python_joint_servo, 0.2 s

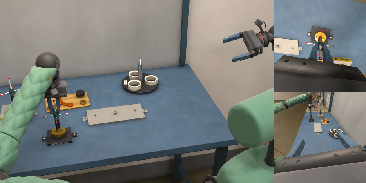R joints 50 38 -4 112 -74 83 -35, 710 -253 1141, 22 93 -28, 95 -15 26, 110. L joints 97 69 -79 101 -84 107 -158, 723 502 998, 0 0 -100, 20 98 0, 17. Torso joints 479. Camera -530 570 1863, 80 -26 -54, -32 -95 -1
right.servo_j([0.866, 0.661, -0.078, 1.955, -1.293, 1.450, -0.616])
right.gripper.move(0.110)
left.servo_j([1.695, 1.200, -1.376, 1.767, -1.467, 1.864, -2.755])
left.gripper.move(0.017)
torso.move(0.479)

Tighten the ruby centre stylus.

left.servo_j([1.690, 1.201, -1.372, 1.766, -1.468, 1.860, -2.543])
left.gripper.move(0.032)
